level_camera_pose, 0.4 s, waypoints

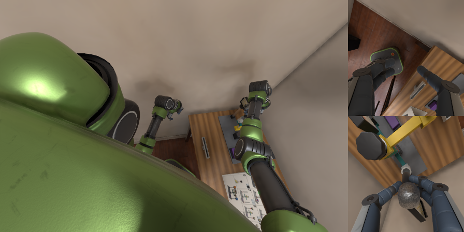R 499 748 384, 0 100 0, -93 0 37, 13, tips 0 -15 144, 12 15 146, -12 16 146. L 5 796 390, 0 100 0, 84 1 54, 46, tips 0 32 145, 12 -31 146, -12 -31 147. Base. Camera 1029, 0 90 43, 100 0 0
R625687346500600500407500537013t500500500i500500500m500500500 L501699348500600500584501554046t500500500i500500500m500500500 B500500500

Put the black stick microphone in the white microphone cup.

R625690345498600501407497537000t500522490i500480491m500478490 Lt500499500
